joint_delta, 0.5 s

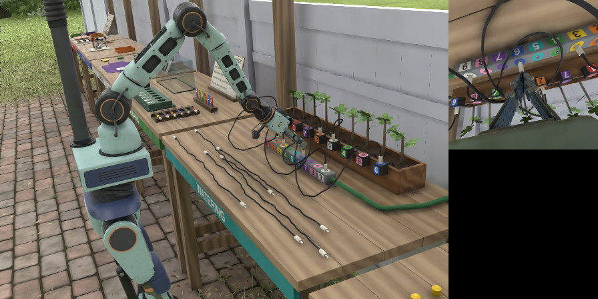R joints 16 43 12 112 1 -19 -12, 674 -50 960, 70 0 -71, 0 100 0, 5. Torso joints 441. Base. Camera -160 -1485 1595, 32 88 -36, 92 -38 -9

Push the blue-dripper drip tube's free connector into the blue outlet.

R500508499497499495500502
